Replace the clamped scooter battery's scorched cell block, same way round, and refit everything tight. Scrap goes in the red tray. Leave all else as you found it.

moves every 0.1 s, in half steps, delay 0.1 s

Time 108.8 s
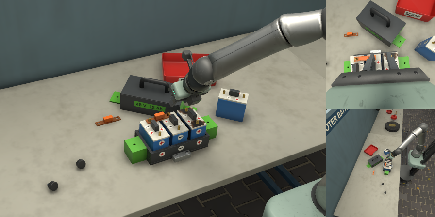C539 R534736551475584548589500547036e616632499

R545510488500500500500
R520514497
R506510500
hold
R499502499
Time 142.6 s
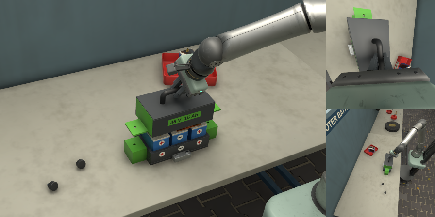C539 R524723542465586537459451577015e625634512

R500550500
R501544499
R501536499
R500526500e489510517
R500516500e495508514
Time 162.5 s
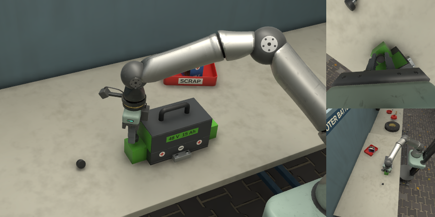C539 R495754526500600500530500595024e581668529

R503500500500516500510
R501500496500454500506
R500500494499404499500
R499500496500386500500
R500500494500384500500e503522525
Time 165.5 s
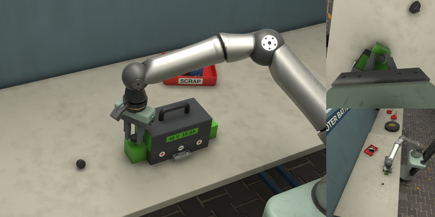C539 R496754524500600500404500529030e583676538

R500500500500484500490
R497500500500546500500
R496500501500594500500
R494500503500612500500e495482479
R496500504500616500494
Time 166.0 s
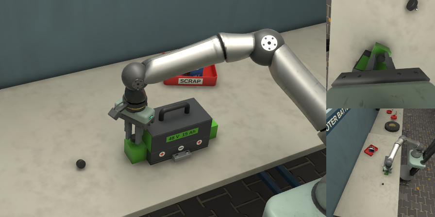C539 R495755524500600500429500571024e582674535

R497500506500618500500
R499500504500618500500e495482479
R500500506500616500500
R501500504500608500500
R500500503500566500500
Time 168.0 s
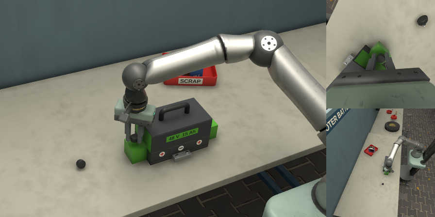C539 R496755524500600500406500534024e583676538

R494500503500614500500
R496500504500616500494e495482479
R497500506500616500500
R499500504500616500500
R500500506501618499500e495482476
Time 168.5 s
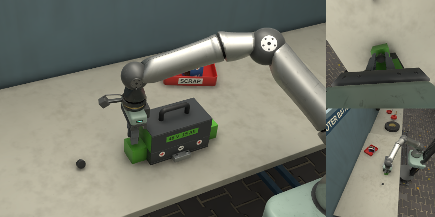C539 R495755525500600500489500599024e582670531

R501500504501608499500
R503500503500566500500
R500500500500514500510
R500500497500454500506
R500500494500406500500
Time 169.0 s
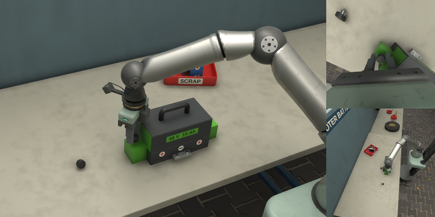C539 R495755525500600500525500597030e581669529

R501500496500386500500e503520525
R501500493500384500500
R501500496500384500500e505522527
R504500496500384500500
R506500497500384500500
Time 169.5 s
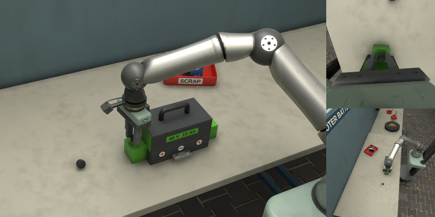C539 R495755524500600500424500566030e583674536

R506500497500392500500e505522521
R501500499500434500500
R500502500500486500490
R497500500501546501500
R497500503500594500500
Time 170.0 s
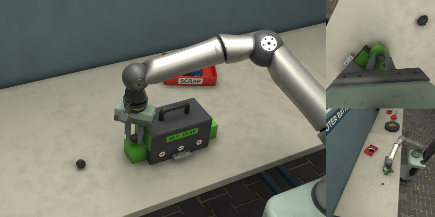C539 R496755524500600500406500535024e583676538

R496500504500614500500e494482480
R496500504500616500494
R497500506501616499500
R500500506501616499500e495482476
R500500506500616500500
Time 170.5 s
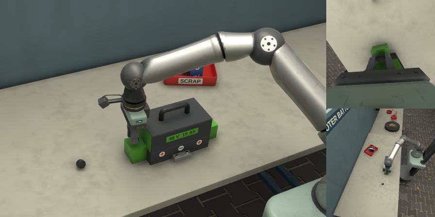C539 R495755525500600500489500599024e581671532

R503500506500608500500
R503500503500568500500
R503500500500516500510
R501500496500454500506
R500500494500404500500e502520524
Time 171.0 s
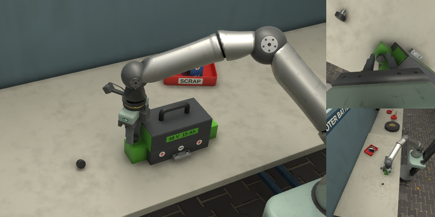C539 R495755525500600500525500597030e581668529

R500500494500386500500
R501500496500384500500
R503498494500384500500
R503500494500384500500e503524525
R503500497500384500500
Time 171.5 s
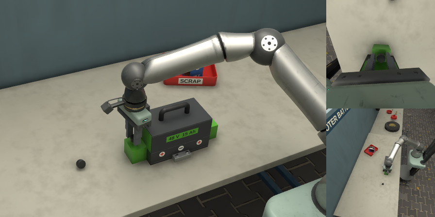C539 R495755524500600500424500566030e583674536

R504502499500392500500
R504500499500434500500
R501500499500486500490
R497500500500546500500e497494494
R496500501500594500500
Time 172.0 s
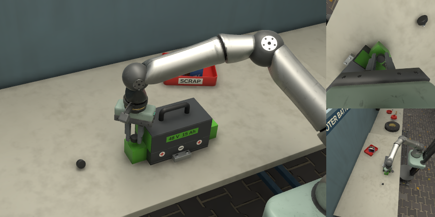C539 R496755524500600500406500535024e583676538

R496500504500614500500
R496500504500616500494e494482477
R497500506501616499500
R500500506501616499500
R500500506500616500500e497482477
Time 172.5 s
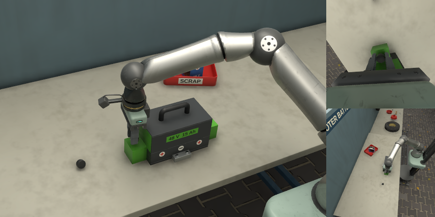C539 R495755525500600500489500599024e581670531

R501500504500608500500
R503500503500568500500
hold
hold
hold
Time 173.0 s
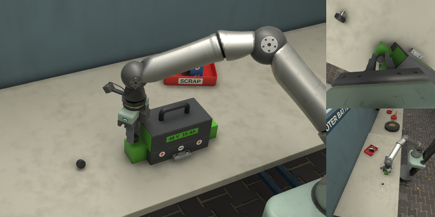C539 R495755526500600500540500592024e581668528

R500500497500450500510
R500500494500400500506
R501500493500384500500e503522528
R501500493500382500500
R501500496500384500500
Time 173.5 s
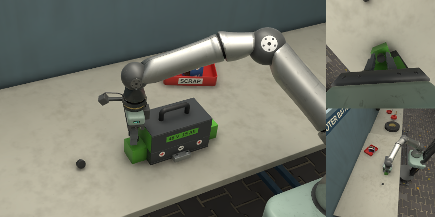C539 R495755525500600500460500592030e582672534

R504500496500384500500e503522525
R506500497500384500500
R504502499500392500500
R501500499500432500500
R500500500500484500490
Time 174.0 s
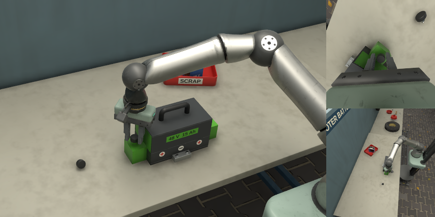C539 R496755524500600500402500520030e583677539

R499500501500548500500e500496494
R496500501500596500500
R494500503500612500500
R496500504500616500500e494480477
R497500506501618499494
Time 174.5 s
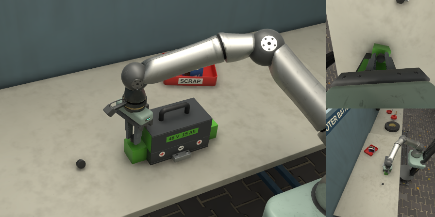C539 R495755525500600500447500585024e582673535

R499500504501616499500
R500500506500616500500e495482479
R501500504500608500500
R500500503500566500500
R500500500500514500510
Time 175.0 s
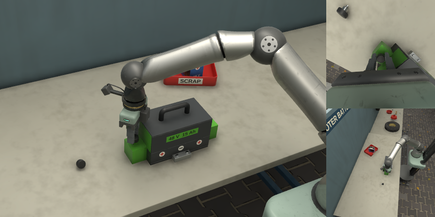C539 R495755526500600500538500592024e581668529

R500500497500454500506
R500500494500406500500
R500500494500386500500e503522528
R503500494500384500500
R503500497500384500500
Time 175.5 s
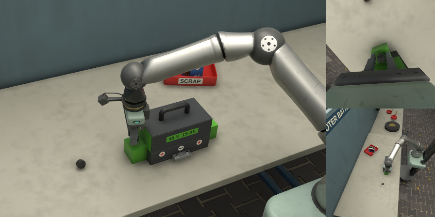C539 R495755525500600500460500592030e582672534

R504500496500384500500e505522524
R504500496500384500500
R504500499500392500500
R501500499500434500500
R500502500500486500490
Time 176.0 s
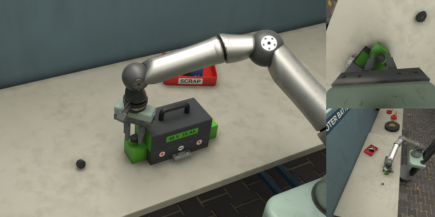C539 R496755524500600500402500520030e583677539

R499500501500546500500e500496494
R496500501500594500500
R494500503500614500500
R496500504500616500500e495480479
R497500506500616500494
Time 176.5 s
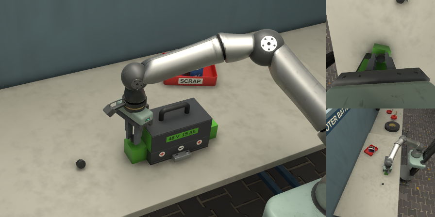C539 R495755524500600499447500585024e582673535

R499500504501618499500
R500500506501616499500e495482476
R501500504500608500500
R500500503500568500500
R500500500500514500510
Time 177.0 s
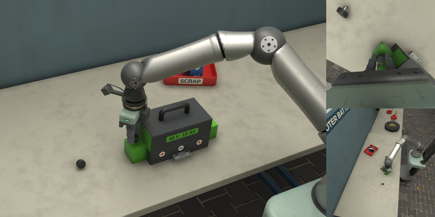C539 R495755526500600500539500592024e581669529

R500500497500452500506
R500500494500406500500e503518523
R501500496500388500500
R501500496500384500500
R503500494500384500500e505520524
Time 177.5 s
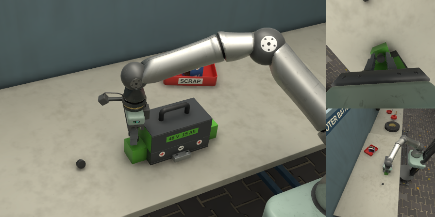C539 R495755525500600500460500592030e582672534

R504500496500384500500
R506500497500384500500
R504500496501392501500e506520523
R501500499501434501500
R500500500500486500490
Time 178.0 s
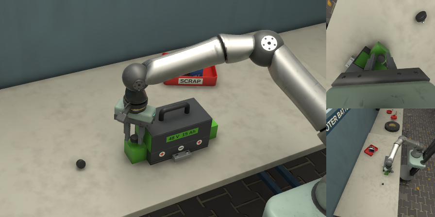C539 R496755524500600500402500521030e583677539

R497500500500546500500
R496500501500594500500
R496500504500614500500e494482480
R496500504500616500494
R497500506500616500500
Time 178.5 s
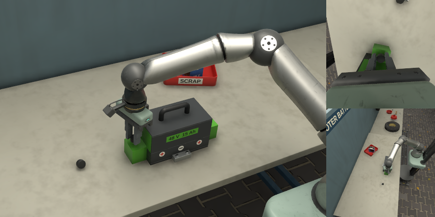C539 R495755524500600500447500585024e582673535

R500500506500616500500
R500500506500616500500e498484479
R501500504500608500500
R503500503500568500500
hold
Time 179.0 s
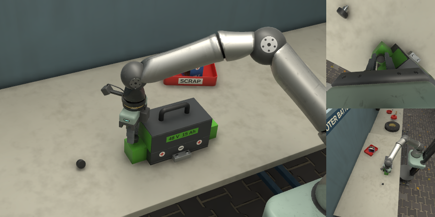C539 R495755526500600500539500592024e581669529

hold
hold
R501500496499450499510
R501500493499400499506
R501500493500382500500e503522528
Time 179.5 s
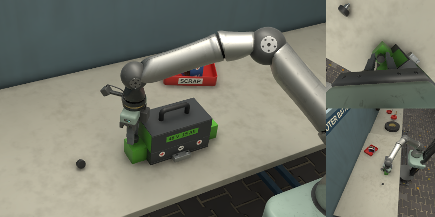C539 R495755525500600500504500600031e581670531

R500502494500382500500
R503500497500384500500
R504500496500384500500
R504500496500384500500e506524525
R503500497500392500500
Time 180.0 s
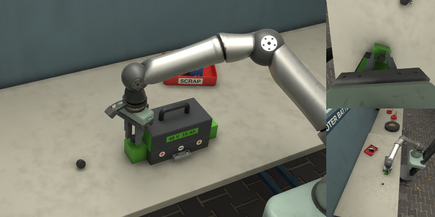C539 R496755524500600500412500547030e583676538

R503500500500434500500
R501500499500486500490
R499500501500546500500
R496500501500594500500e495484485
R496500504500614500500
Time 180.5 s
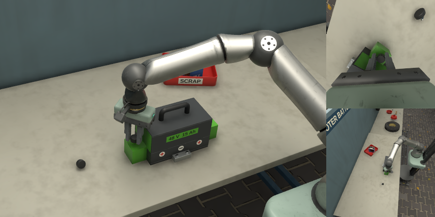C539 R495755524500600500415500553024e583676537

R496500504500618500495
R497500506500616500500e497482477
R500500506500616500500
R500500506500616500500
R503500506501608499500
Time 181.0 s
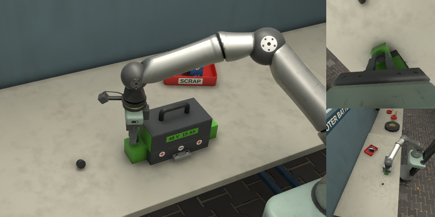C539 R495755525499600500511500599024e581670531

R503500503501568499500
R503500500500516500510e499502504
R501500496500454500506
R499500496501406499500
R498500493501386499500
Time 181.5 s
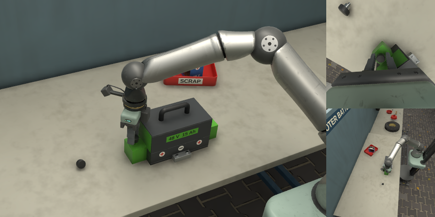C539 R495755525500600500504500600030e581670531

R501500496500382500500
R504500496500382500500e506524528
R503500494500384500500
R503500497500384500500
R506500497500392500500
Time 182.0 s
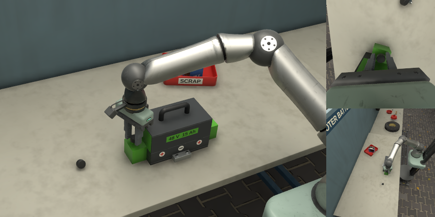C539 R496755524500600500412500547030e583676538

R504500499500434500500
R500500500500486500491e499508507
R497500500500546500500
R496502501500594500500
R496502504500614500494
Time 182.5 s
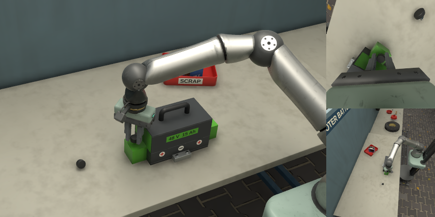C539 R495755524500600500415500553024e583675537

R496502504500618500500e495482479
R497502506500616500500
R500502506500616500500
R500502506500616500500
R501502504499608499500e497486480
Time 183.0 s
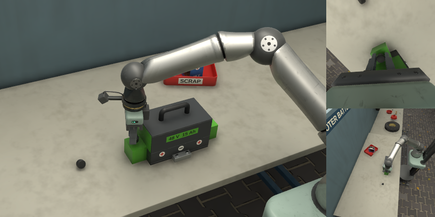C539 R495755525500600500511500599024e581670530

R503502503499568499500
R500502500500516500510
R500502497500462500506
R501500496500420500500
R503500497500402500500e505516524
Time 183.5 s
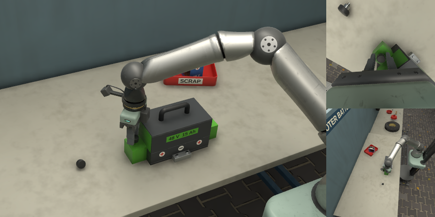C539 R495755525500600499509501600030e582670531

R504500496500398500500
R503500497501398501500
R503500497501398501500e506520523
R503500500500400500500
R501500501500406500500
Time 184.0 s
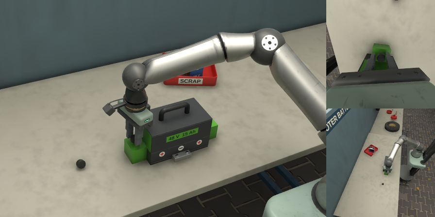C539 R496755525500600500422500563030e583675537

R500498500500442500500
R500500500500488500470
R500502503500546500500e500494494
R500500500500594500500
R499500501500614500500
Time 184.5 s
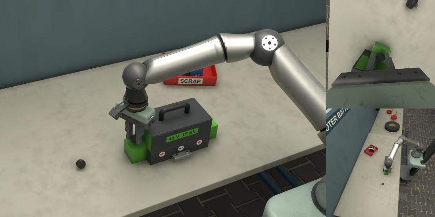C539 R496755525500600500429500571024e583674537

R499500501500616500500e495480479
R501500501500618500500
R501500501500610500500
R500500500500570500500
hold
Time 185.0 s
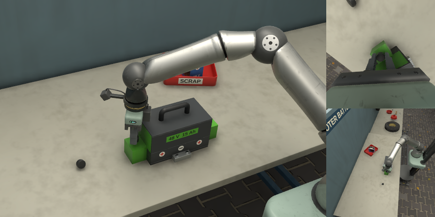C539 R496755525500600500515500599024e582669531

hold
hold
R499500499500454500510
R500500497500406500507e503522525
R500500497499388499500
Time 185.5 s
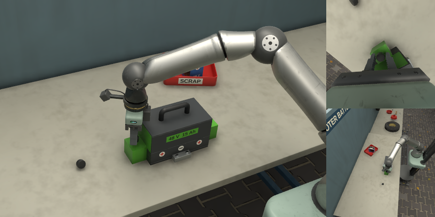C539 R496755525500600500481500598031e582671533

R500500500500396500500
R500500500500436500500
R501500499500482500469
R500500500500528500500
R500500500500562500500
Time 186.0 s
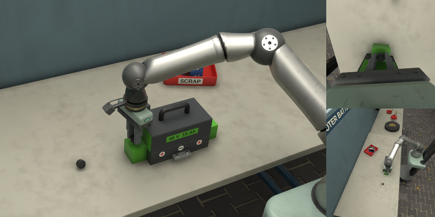C539 R496755525500600500444500583024e583673535

R500500500500576500500e497488489
R500500500500578500500
R501500501500578500500
R500500500500574500500
R500500500500546500500
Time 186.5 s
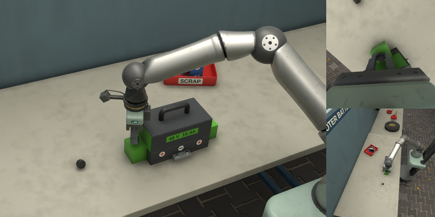C539 R496755525500600500510500599025e582669531

hold
hold
R500500500500504500510
R500500500500504500507
hold
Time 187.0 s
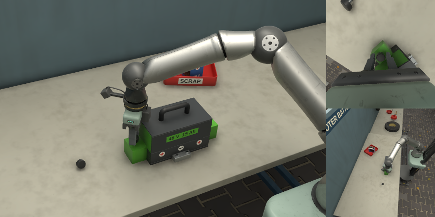C539 R496755525500600500517500598031e582669530

R500500500
hold
hold
R500484500
R500468500500498500500
R496464499503486503500
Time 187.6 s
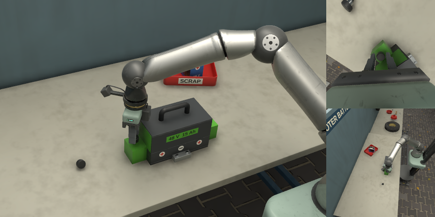C539 R496751525500600500517500598031e583667530

R489470497507470504500
R476478491513452504500e493504493
R463488487516440504503
R456498485518434504500
R452502484521432501500
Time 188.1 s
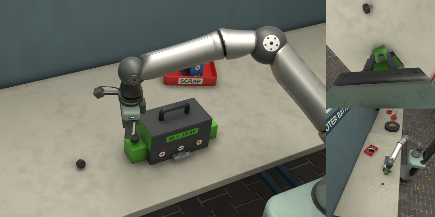C539 R488747523493599511471488595034e580668527

R453506483523432500500
R454512484524432498504
R456510485525434497500
R454512484525434494500
R453512483527434492500e470526477
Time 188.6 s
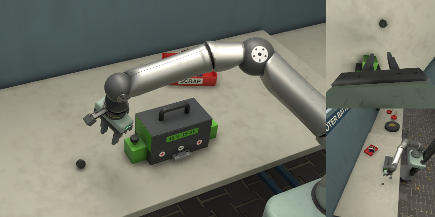C539 R475749518484595526420472553038e571674520

R454512484528436491503e470528477
R457514484531438488500e471528472
R457516484531438485500
R457518484532438484500
R460522487534440482500
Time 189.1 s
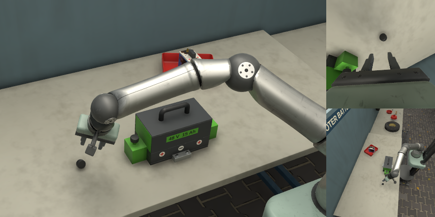C539 R463753514476588541403478489041e563682512

R466524489531444482500
R472524492528452482500
R483520495522466488500
R493518496515478493500
R497510500507488496500
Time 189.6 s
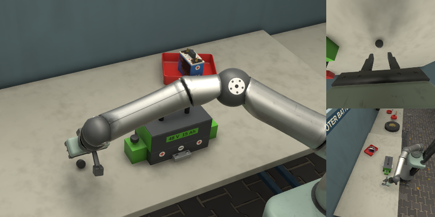C539 R457759512470581550414499449041e558687506

R500508500
hold
hold
hold
R500502500506500503500
R500504500510500507500
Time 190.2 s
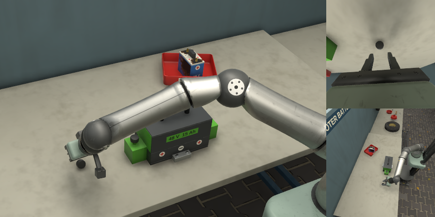C539 R457760512469581550415500448041e558688505

R501506499520498514500
R503508500530498518500e498490479
R501510499537498522500e492500470
R499510501540498525500
R497506500534498522500
